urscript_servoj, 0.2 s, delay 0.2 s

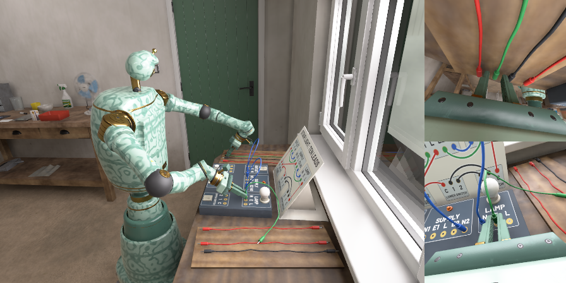R joints 68 38 -97 109 22 -83 -60, 561 -150 77, 84 0 -54, 0 -100 0, 10. L joints 67 42 -76 61 135 -136 -113, 437 373 29, -58 2 -82, -4 -100 1, 26. Torso joints 315. Base. Camera 622 -1115 717, -17 91 -37, 98 16 -7
servoj([1.1874, 0.6629, -1.6918, 1.8937, 0.3883, -1.4570, -1.0515]) # right
rq_move(231) # right
servoj([1.1684, 0.7296, -1.3178, 1.0585, 2.3482, -2.3809, -1.9701]) # left
rq_move(194) # left
set_torso([0.315])
set_base([0.000, 0.000, 0.0000])

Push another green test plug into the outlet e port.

servoj([1.1845, 0.6599, -1.6955, 1.8837, 0.3932, -1.4453, -1.0561]) # right
rq_move(255) # right
servoj([1.1525, 0.7123, -1.3039, 1.0299, 2.3107, -2.3613, -2.0000]) # left
set_base([0.000, 0.000, 0.0003])
